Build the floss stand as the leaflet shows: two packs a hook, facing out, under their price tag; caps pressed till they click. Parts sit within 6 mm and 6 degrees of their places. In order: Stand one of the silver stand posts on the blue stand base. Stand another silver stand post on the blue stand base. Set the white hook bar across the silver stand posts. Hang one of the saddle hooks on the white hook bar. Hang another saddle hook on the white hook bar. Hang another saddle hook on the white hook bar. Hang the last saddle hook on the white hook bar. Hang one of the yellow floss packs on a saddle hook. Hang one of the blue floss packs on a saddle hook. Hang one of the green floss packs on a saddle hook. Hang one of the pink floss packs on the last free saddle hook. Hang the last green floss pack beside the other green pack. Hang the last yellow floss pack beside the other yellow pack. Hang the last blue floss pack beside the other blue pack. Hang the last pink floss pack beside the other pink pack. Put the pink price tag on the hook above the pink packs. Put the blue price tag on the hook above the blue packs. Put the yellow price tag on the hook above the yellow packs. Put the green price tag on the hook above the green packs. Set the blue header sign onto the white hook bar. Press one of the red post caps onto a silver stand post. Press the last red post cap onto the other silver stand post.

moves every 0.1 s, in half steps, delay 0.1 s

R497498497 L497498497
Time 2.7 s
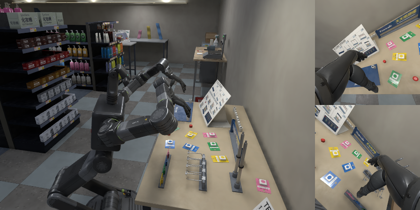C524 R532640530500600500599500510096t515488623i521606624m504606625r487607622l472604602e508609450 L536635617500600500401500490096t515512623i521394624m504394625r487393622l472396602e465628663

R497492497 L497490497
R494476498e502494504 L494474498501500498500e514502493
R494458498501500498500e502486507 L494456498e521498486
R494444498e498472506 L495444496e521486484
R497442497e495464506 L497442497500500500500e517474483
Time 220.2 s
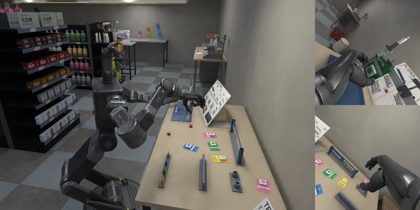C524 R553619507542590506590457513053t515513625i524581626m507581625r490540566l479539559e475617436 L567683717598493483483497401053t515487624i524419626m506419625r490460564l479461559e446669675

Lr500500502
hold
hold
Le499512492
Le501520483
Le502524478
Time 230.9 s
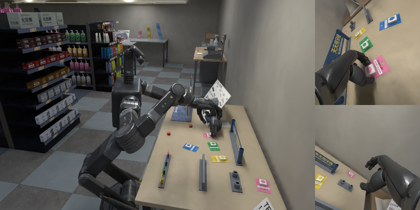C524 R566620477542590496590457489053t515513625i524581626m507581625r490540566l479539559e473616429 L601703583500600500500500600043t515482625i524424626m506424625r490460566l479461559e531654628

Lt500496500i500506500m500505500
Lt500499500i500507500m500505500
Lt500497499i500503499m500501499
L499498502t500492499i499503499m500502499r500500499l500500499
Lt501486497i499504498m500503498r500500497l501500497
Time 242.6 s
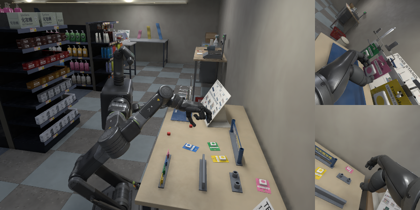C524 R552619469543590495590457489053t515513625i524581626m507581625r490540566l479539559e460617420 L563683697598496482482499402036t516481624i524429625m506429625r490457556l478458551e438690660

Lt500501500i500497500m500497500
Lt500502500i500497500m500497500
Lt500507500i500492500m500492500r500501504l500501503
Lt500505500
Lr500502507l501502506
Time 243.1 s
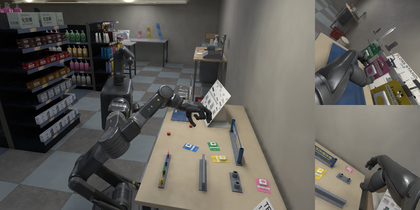C524 R552619469543590495590457489053t515513625i524581626m507581625r490540566l479539559e460617420 L563683697598496482482499402044t515484624i524425626m506424625r490457556l478459551e438690660

Lr500501503l501501503
hold
Lr500500502l500500502
L487500503
L460502508
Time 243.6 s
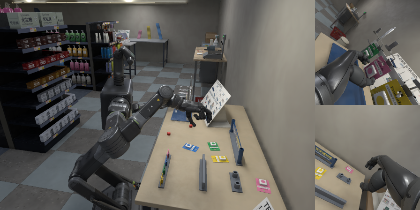C524 R552619469543590495590457489053t515513625i524581626m507581625r490540566l479539559e460617420 L563683697598496482482499402053t515487624i524420625m506419625r490459562l478460556e438690660

L436504512r500500502l500500502
L423502515
L420502515r500500502
L420502515r500501501l501500501
L422500498497504497500
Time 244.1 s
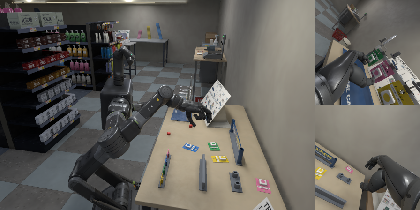C524 R552619469543590495590457489053t515513625i524581626m507581625r490540566l479539559e460617420 L548683700598496482482499402053t515487624i524420625m506419625r490459565l478461559e424689658

L421496464491510495500
L429492426484516492500
L444486398479522491500
L458484383476526488500
L465484378476528488500
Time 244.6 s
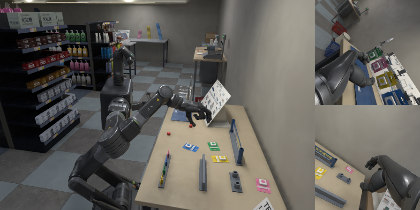C524 R552619469543590495590457489053t515513625i524581626m507581625r490540566l479539559e460617420 L529682687596490473472490404053t515487624i524420625m506419625r490460566l479461560e404686648

L464484377476528488500
L462482379476528488500
L462484376475528487500
L466484377476530488500
L472486376479536488500
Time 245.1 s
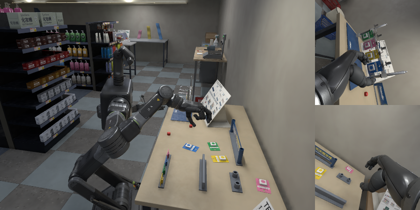C524 R552619468543590495590457489053t515513625i524581626m507581625r490540566l479539559e460616420 L518677655586473456450475417053t515487624i524420625m506419625r490460566l479461560e392685632

L479488377480542486500
L489490377482552488500e494496501
L504492384487558487500e516504544
L515498393495564488500e540514577
L526500405501566486500e569524593
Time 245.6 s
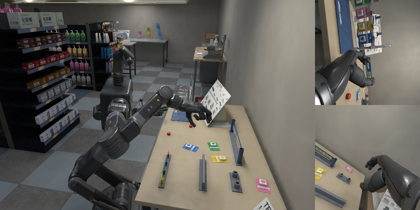C524 R552619468543590496590457489053t515513625i524581626m507581625r490540566l479539559e460616420 L513673623560456434420470447053t515487624i524420625m506419625r490460566l479461560e389683626

L534500414509566486500
L539498418517564488500
L538498422529560493500
L537496427541554494500
L535494435549546494500
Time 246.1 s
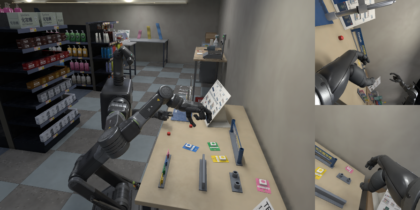C524 R552619468543590495590457489053t515513625i524581626m507581625r490540566l479539559e460616420 L518673599511459409402482496053t515487624i524420625m506419625r490460566l479461560e412688651

L535492441555540493500
L536492447558536493500
L537492448559534491500
L543496447560530490500e648446533
L557500446563526489500e649462501
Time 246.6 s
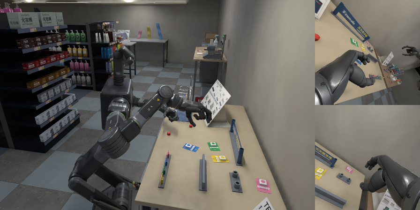C524 R552619468543590495590457489053t515513625i524581626m507581625r490540566l479539559e459617420 L524672583475503403405483524053t515487624i524420625m506419625r490460566l479461560e446676675

L573504446564518488500e652472472
L588508446565510486500
L603514447565502484500
L611518449565494478500
L617522451563490477500
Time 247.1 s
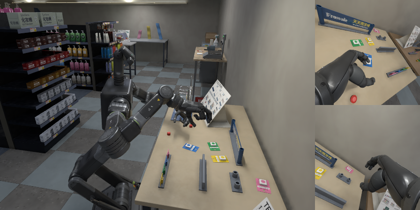C524 R552619468542590495590457489053t515513625i524581626m507581625r490540566l479539559e460616420 L543677570464554424407477527053t515487624i524420625m506419625r490460566l479461560e484669667

L618524454561488475500
L619524453561488475500
L617526451563490474500
L615528452561490475500
L610530453557490477500
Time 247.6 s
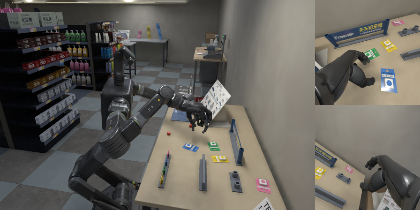C524 R553620468542590495590457489053t515513625i524581626m507581625r490540566l479539559e460616420 L574685559484592463401486509053t515487624i524420625m506419625r490460566l479461560e511657641

L594526461548490480500
L571520470537494484500
L541512485522496489500
L517504495
L502502501
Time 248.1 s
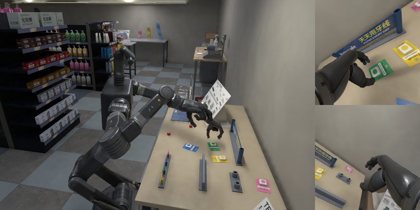C524 R553620468542590495590457489053t515513625i524581626m507581625r490540566l479539559e460616420 L596690551499600499400499499053t515487624i524420625m506419625r490460566l479461560e521647613

hold
hold
hold
hold
hold
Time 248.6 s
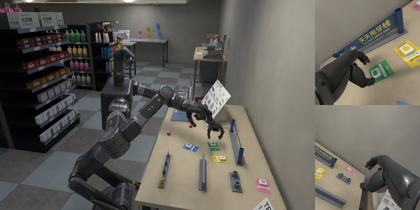C524 R553620468542590495590457489053t515513625i524581626m507581625r490540566l479539559e460616420 L597691551500600500400500499053t515487624i524420625m506419625r490460566l479461560e521647612

L496498502
hold
hold
hold
L496522502501500498500e498504499
L495548503
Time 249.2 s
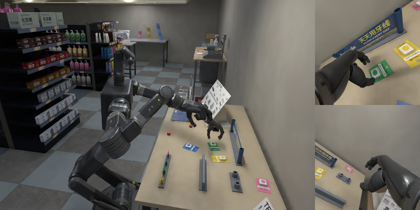C524 R553620468542590495590457489053t515513625i524581626m507581625r490540566l479539559e460616420 L596691551500600500400500499053t515487624i524420625m506419625r490460566l479461560e521648612

L496558505
L497548503500500500500
L499528502
hold
L499498502
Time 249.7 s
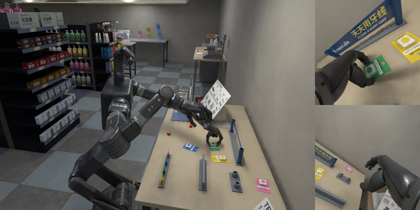C524 R553620468542590495590457489053t515513625i524581626m507581625r490540566l479539559e460616420 L596703551500600501400500499053t515487624i524420625m506419625r490460566l479461560e519652611

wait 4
L499496502
hold
hold
hold
Lt500495500i500505500m500505500
hold
Lt499495500i500505500m500505500
Lt499496500i500505500m500505500
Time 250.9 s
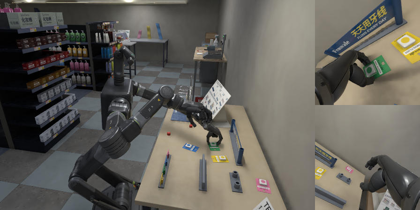C524 R553620468542590495590457489053t515513625i524581626m507581625r490540566l479539559e460616420 L596703551500600501400500499045t516484624i524424626m506423625r490460566l479461560e519652611

Lt500496500i500505500m500505500
Lt500496500i500506500m500505500
Lt500499500i500506500m500505500
Lt500498500i499501500m500501500
Lt501492499i499502499m500502499r500499499l500500499
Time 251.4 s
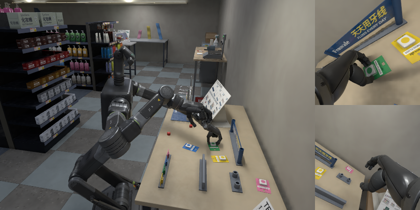C524 R553620468542590495590457489053t515513625i524581626m507581625r490540566l479539559e460616420 L596703551500600501400500499037t515482625i524430626m506429625r490460566l479461560e519652611

Lt501487498i499503499m500503499r500500497l500500497
Li500505499
Lt501488498i500507499m500506499r500500497
Li499508499m500507498r500500497l501499498
Ll501499498
Lm499506498r500500497l501499498
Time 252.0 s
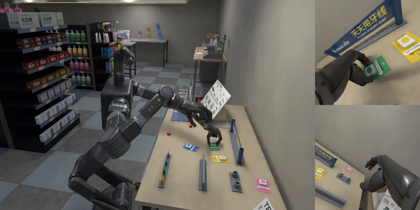C524 R553620468542590495590457489053t515513625i524581626m507581625r490540566l479539559e460616420 L596703551500600501400500499035t515479624i524429626m507429625r490460562l479460556e519652611

L497492503r500500497l500500498
L497470503
L495444503r499499497l500500498
L473420511494498501500
L444414521487496500500e502486567
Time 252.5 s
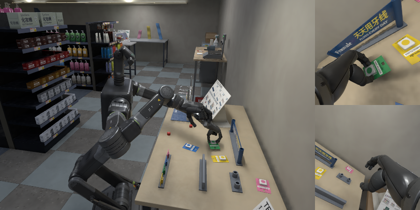C524 R553620468542590495590457489053t515513625i524581626m507581625r490540566l479539559e460616420 L596697551500600500400500499035t515480624i523430626m506429625r490460558l479460553e520650613

L412430534480492499500r500499499l500499498e490506595
L388456543477490499500e473526602
L373470548474490500500e459538604
L370472546473490498500t500488497i500506498r500498499e451538597
L370474546472490500500e448536589
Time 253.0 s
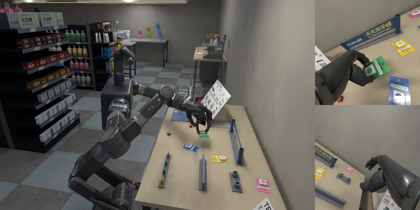C524 R553619468542590495590457489053t515513625i524581626m507581625r490540566l479539559e460616420 L574682559503599484400502492035t515480624i523430626m506430625r490459556l478458551e515653635

L372474545473492501500e444532581
L394478538477494502500e454524563
L420484528483494502500e465516543
L456494516
L485496506
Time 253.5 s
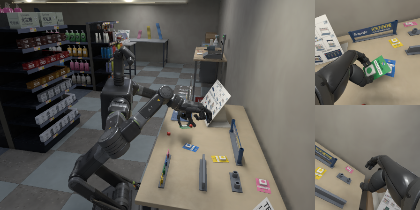C524 R552620468542590496590457489053t515513625i524581626m507581625r490540566l479539559e460617420 L546676567506593464401501485035t514480624i524430625m506429625r490457556l478458551e503660654

L499500502499500502500
hold
hold
hold
hold
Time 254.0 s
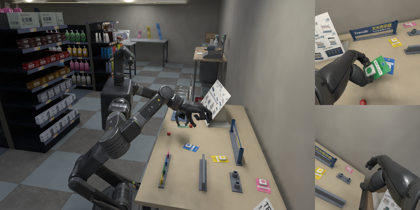C524 R553620468542590496590457489053t515513625i524581626m507581625r490540566l479539559e460617420 L544676568506593463401500484035t514480624i524430625m506429625r490457556l478458551e502661655

B500500506
B501499519
B502498534
B503497548
B504497558
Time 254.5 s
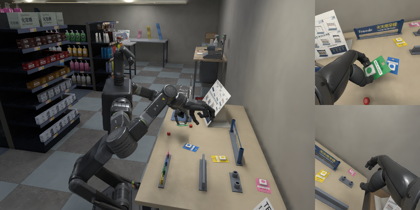C524 R559619476543590498590457495053t515513625i524581626m507581625r490540566l479539559e467617421 L544676574508593463403500478035t514480624i524430625m506429625r490457556l478458551e497661657

B505497567
B505497573
B505496575
B505496574
B505496571
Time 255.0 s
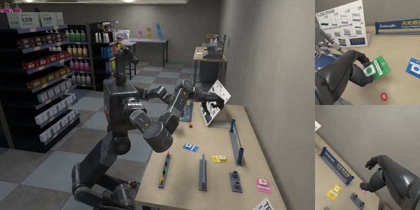C524 R578619507542590509589457519053t515513625i524581626m507581625r490540566l479539559e501616430 L538676599517593467411500454035t514480624i524430625m506429625r490457556l478458551e474661667

B504497562
B504498553
B503498540
B502498527
B501499512
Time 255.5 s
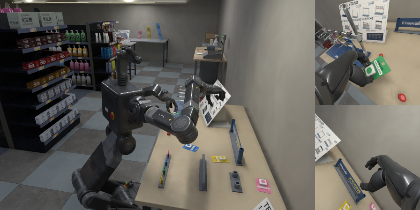C524 R587620534539590517583457536053t515513625i524581626m507581625r490540566l479539559e530616445 L530676616523593471422500437035t514480624i524430625m506429625r490457556l478458551e451661670

hold
Lt502488498i499506499
hold
hold
hold
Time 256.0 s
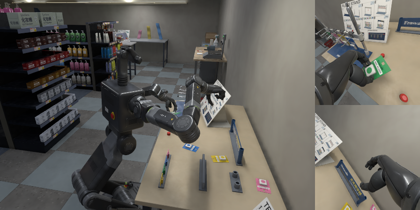C524 R588619536539590518583457536053t515513625i524581626m507581625r490540566l479539559e532616447 L530676617524593471423500436035t515480624i524430625m506430625r490457556l478458551e449661670

L492500522490492490500
L485500544478486479500
L476502568468478469500
L473504581462472461500
L471506590459468456500
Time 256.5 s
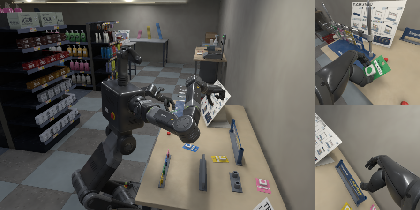C524 R588619536539590518583457536053t515513625i524581626m507581625r490540566l479539559e532616447 L528676626542582461431501428035t515480624i524430625m506430625r490457556l478458551e435664673

L472506591461468453500e353506493
L474506595465466451500
L479508602468466451500
L491510612473468454500
L506516626477470458500
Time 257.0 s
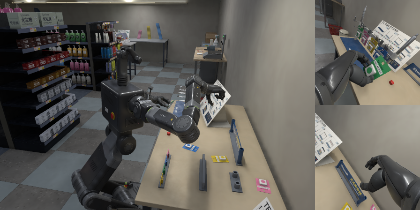C524 R587619535539590518583457536053t515513625i524581626m507581625r490540566l479539559e532617447 L523676650580543458454499411035t515480624i524430625m506430625r490457556l478458551e400667670

L522522631485476465500
L535526632492480472500t500488498e525546469
L544524629495484478500
L547522629495486481500
L548524627495488483500
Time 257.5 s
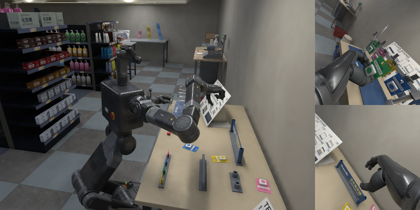C524 R587619536539590518583457536053t515513625i524581626m507581625r490540566l479539559e532617447 L530681684594516470470500405035t514480624i524430625m506430625r490457556l478458551e399678662

L548524627495486483500
L550522626497486482500
L547520619498488483500
L540516597497490487500
L530510568498492490500
